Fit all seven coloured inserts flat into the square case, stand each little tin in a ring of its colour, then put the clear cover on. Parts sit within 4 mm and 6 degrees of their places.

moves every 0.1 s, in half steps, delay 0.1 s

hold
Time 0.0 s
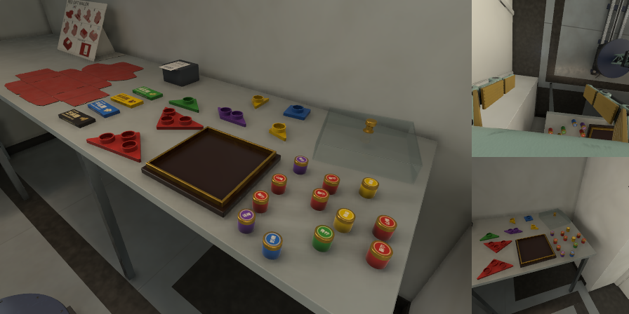C536 R510535223500600500420500561176e418393271

B505500500
B515500500
B524500500
B521500500
hold
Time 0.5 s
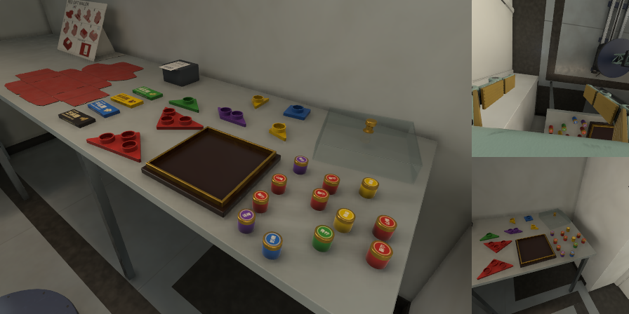C536 R514535228500600500420500561176e421393275

hold
hold
hold
hold
hold
R495502511500502500460
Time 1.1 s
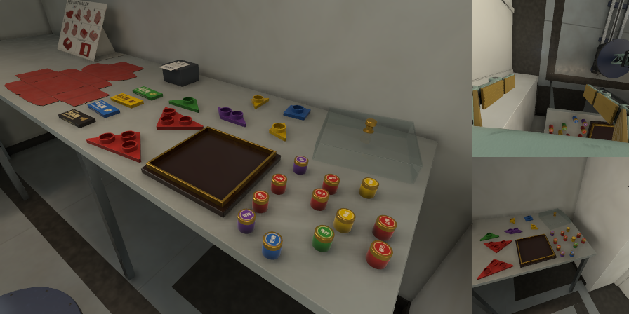C536 R514535229500600500420500561176e423393277

R487504528500504500460
R474508560500510500460
R459514591500516500460
R448518613500520500460
R444516622500522500460
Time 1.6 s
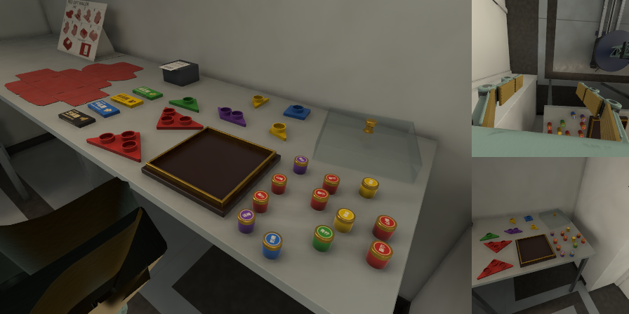C536 R508537243500600500426501568138e420388284

R444518622502522501460
R443518624503522502460
R443518624503520502460
R443518624503520502464
R443518624505522504500
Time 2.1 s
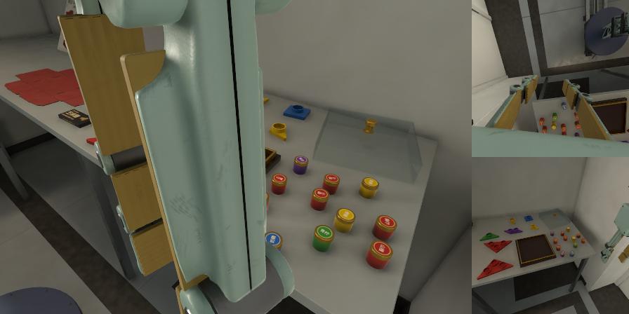C536 R493542276502600498441502581065e411377301

R443520624505522504500
R444518625505522504500
R444518625505522504500
R445520623505522504500
R443520624505520504500
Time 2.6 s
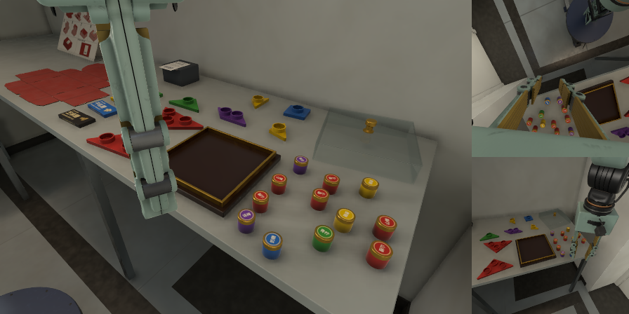C536 R478547308501600498459502591051e404371318

R444520625506520502500
R444520625506522502500
R443520624506522502500
R443520624505522504500
R444518625506520502500
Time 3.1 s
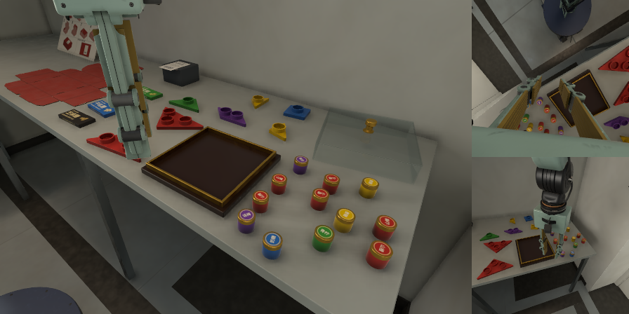C536 R463553341501600498478503598051e400369334

R447520622506520502500
R452518604506518502500
R462514583506514502500
R477508552508508503500
R490504527506504505500
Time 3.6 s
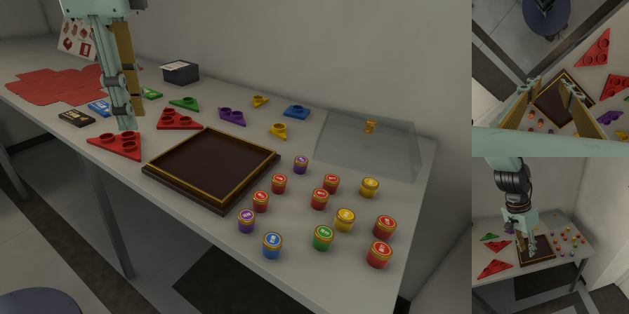C536 R451557368502600497494503600051e396369351

R499502509
hold
hold
hold
hold
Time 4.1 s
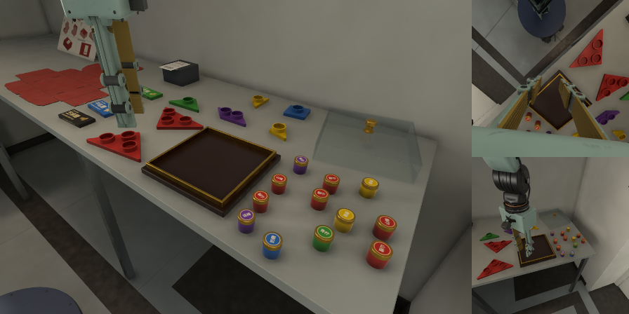C536 R450557370500600500495500600051e397369352

hold
R497500508500504500500
R490500520500508500500
R474506546500514500500
R461514568500520500500
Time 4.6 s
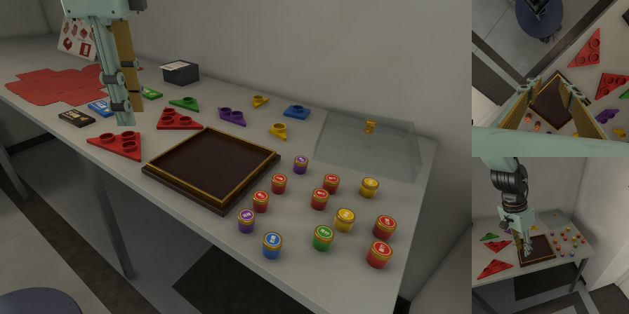C536 R449557373500600500499500600051e396369353

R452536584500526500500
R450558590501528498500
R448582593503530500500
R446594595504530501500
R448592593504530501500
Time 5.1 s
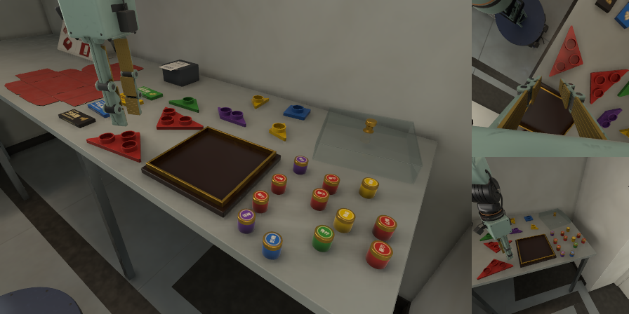C536 R436571395501600498524502597051e399375371

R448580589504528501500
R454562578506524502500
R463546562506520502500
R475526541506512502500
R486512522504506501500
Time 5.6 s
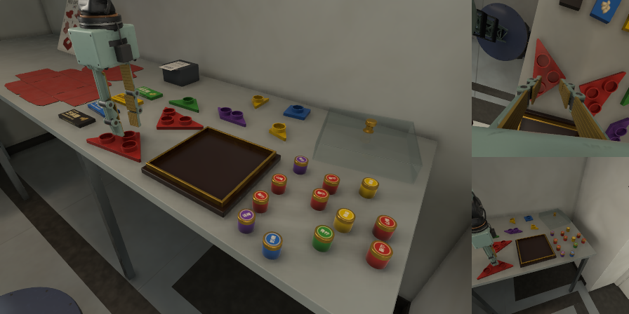C536 R425589415500600498545502589051e405389397

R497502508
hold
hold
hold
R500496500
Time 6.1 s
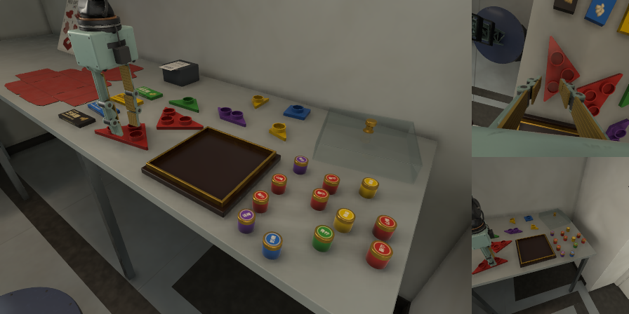C536 R424590417500600500546500589051e404390399

R500492503
R501492516
R501494533500498500500
R500502552500496500500
R497508562
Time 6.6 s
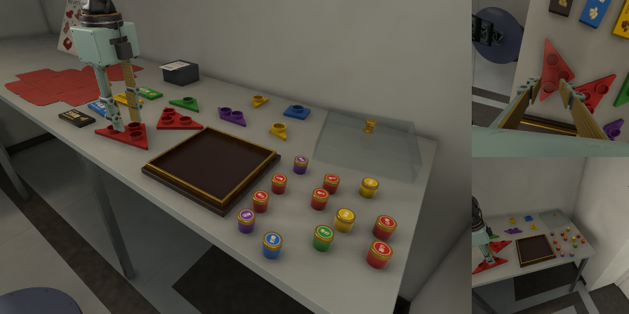C536 R425588421500600500546500589051e403389400

R500510552500498500500
R501506530502498501500
R502502511
hold
hold
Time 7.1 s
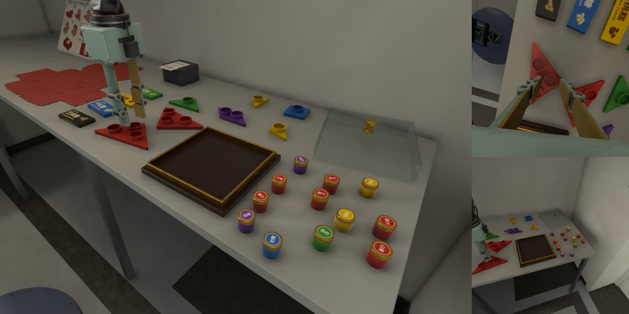C536 R425590431500600500544500590051e401392406

hold
R500514500
R500528500
R500532500
R498522499
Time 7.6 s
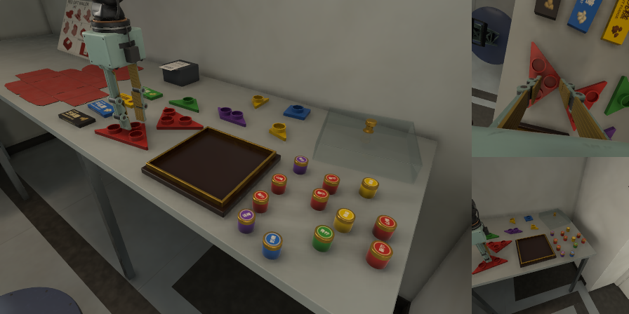C536 R425593431500600500544500590051e403394407

R498510499
R500504500
hold
hold
R500500500500500500482
hold
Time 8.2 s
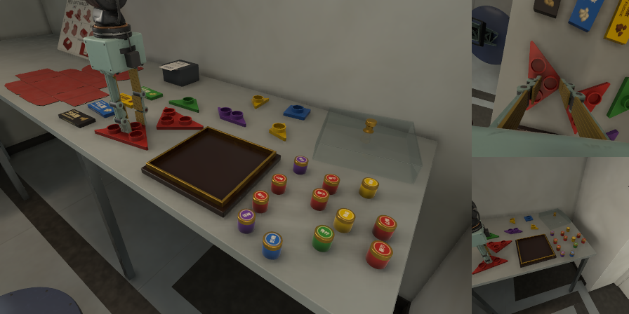C536 R424596430500600500544500590051e405396409

hold
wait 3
R500500500500500500492
hold
hold
R501486498
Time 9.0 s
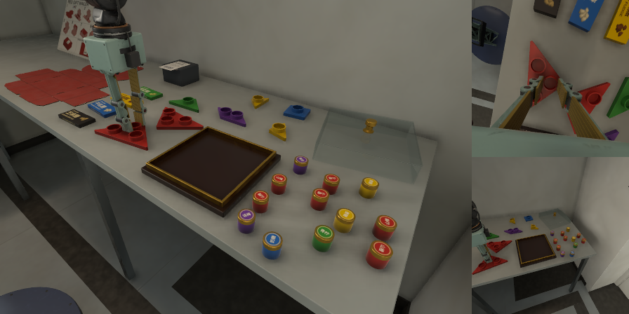C536 R424596430500600500544500590040e405396409

R509472491
R530450472500502500500
R557438452500504500500
R579444429499506502500
R593466416497508500500
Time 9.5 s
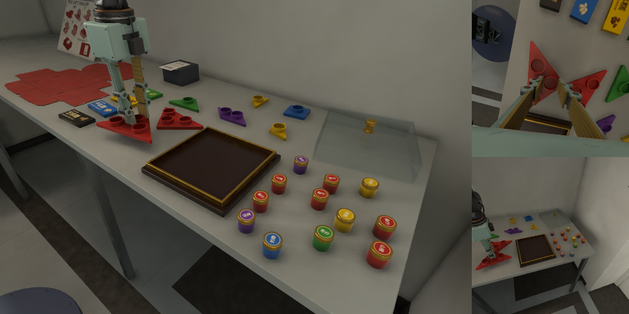C536 R432584423500600501545499589040e404389399

R602488411497508500500
R603496409497508498500
R602500406495508496500
R601502408496508495500
R601502408495508496500
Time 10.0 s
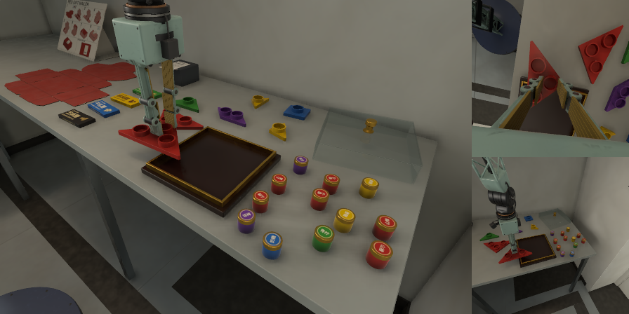C536 R458581400498600502552499586040e417388378

R599504411495508496500
R586506422495508496500
R570510437
R544510460496502495500
R524508480496502495500
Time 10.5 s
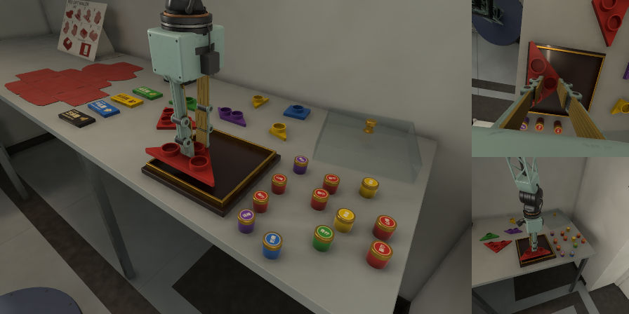C536 R480583380498600502556500583040e430393363

hold
hold
hold
hold
R501512498
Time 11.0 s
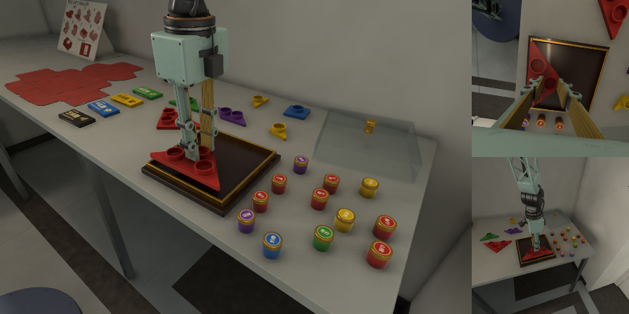C536 R482583379500600500557500582040e431393362

R501522498
R501528498
R500524500
R500520500
R500516500
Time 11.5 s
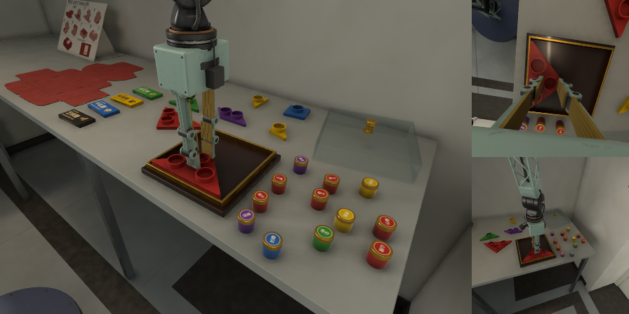C536 R482589378500600500557500582040e434397363

R500510500
R500508500
hold
hold
R500502500500500500511
hold
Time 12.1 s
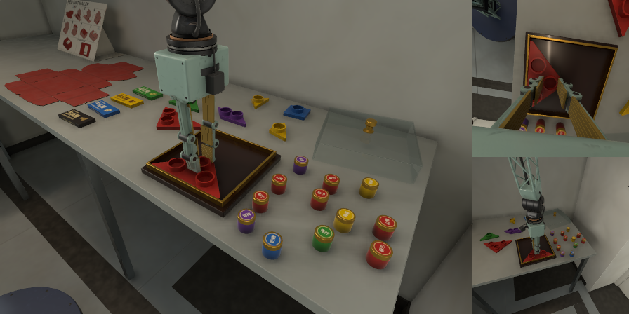C536 R482591378500600500557500582040e436399363

hold
hold
hold
hold
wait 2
R500486500
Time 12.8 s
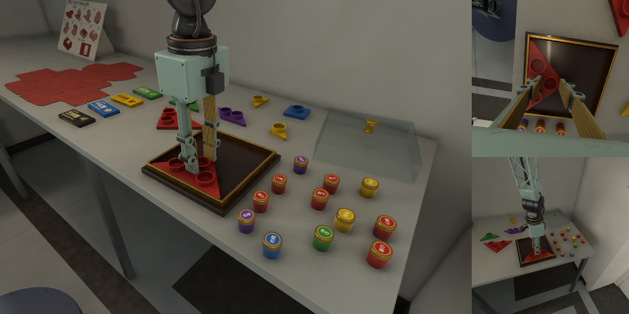C536 R482591378500600500557500582051e436399363

R500474500
R500470500
R502476501
R502486511
R503494530
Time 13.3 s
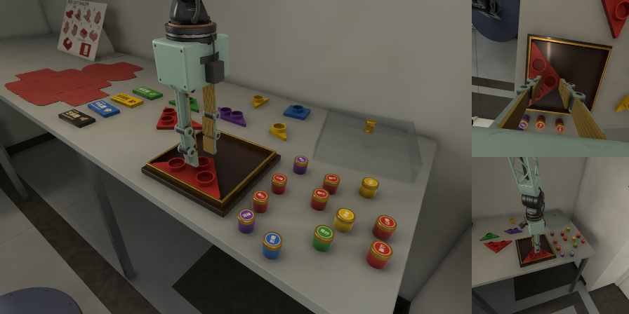C536 R482585378500600500557500582051e433395362

R508502567
R512502600
R515500622
R518500632
R518500636
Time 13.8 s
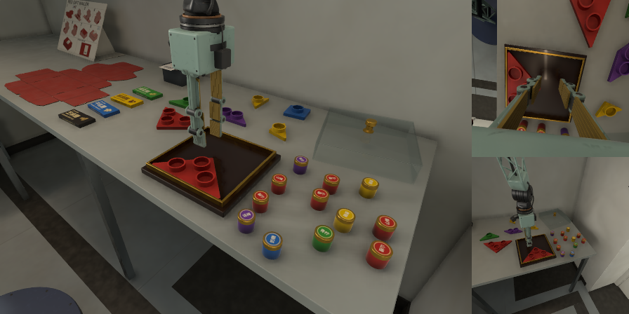C536 R485585401500600499557501582051e431398374

R518502636503500500500
R517500633
R518500636
R518502636
R517504631
